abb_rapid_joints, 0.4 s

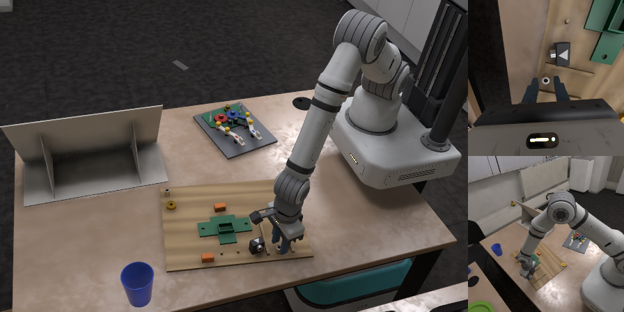R joints -36 46 108 1 26 -155, 475 300 42, 0 1 -100, 17 -99 -1, 30. Torso joints 486. Base. Camera 895 994 1076, -27 -69 -67, -95 30 6
MoveAbsJ [-35.8,45.5,108.0,0.5,26.3,-154.5], vmax, fine, tool0;
g_MoveTo 30.4;
Set_torso [486.2];
Set_base [0.0,0.0,0.0];

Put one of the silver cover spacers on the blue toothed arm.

MoveAbsJ [-35.8,46.9,107.7,0.6,25.1,-154.6], vmax, fine, tool0;
Set_base [0.1,0.0,0.0];
